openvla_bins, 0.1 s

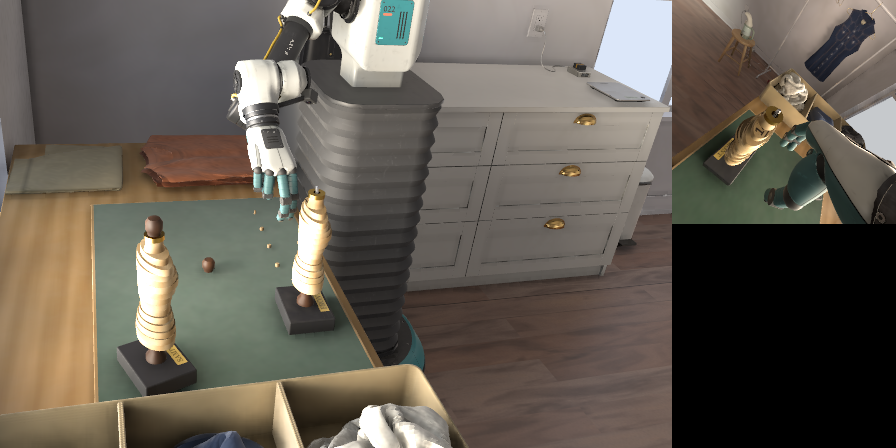R -107 -39 1266, -11 87 48, 43 47 -77, 66, tips 15 7 125, 23 87 126, 6 88 126, -10 40 66, -22 39 59. Base. Camera 822, 11 -87 -47

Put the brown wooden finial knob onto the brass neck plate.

113 135 143 129 120 124 154 128 137 127 128 123 127 128 123 127 128 128 126 129 128 127 128 128 128
